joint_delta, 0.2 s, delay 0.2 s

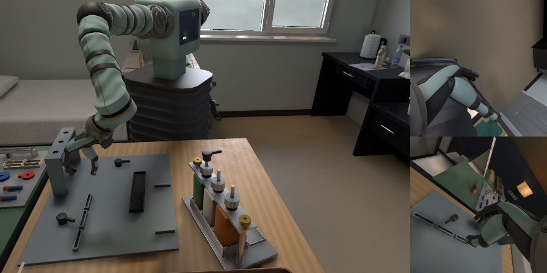R joints 16 102 -62 67 -115 94 -73, 139 -754 1031, 0 0 -100, -94 -35 0, 39, tips 12 14 104, 20 65 105, 6 65 105. L joints -48 27 -19 103 98 -8 71, 145 240 812, 82 -57 -10, -7 -27 96, 81, tips 13 10 103, 18 -89 104, 3 -90 105. Torso joints 395. Base. Camera 640 -1202 1469, -32 82 -47, 92 39 4

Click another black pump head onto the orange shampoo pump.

R425509489533534292482499t500500500i500500500m500500500
